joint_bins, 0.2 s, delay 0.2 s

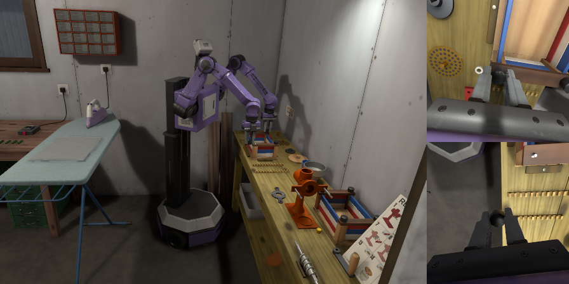R joints 159 -10 8 110 23 -56 73, 465 -166 157, -1 -1 -100, 79 61 -1, 25. L joints 152 -8 5 107 21 -51 135, 484 186 123, 0 0 -100, -87 -49 0, 25. Torso joints 657. Base. Camera 873 -1642 760, -37 85 -38, 91 41 4

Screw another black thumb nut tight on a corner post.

119 129 143 117 116 124 132 1 128 128 128 128 128 128 128 42 128 128 128 128
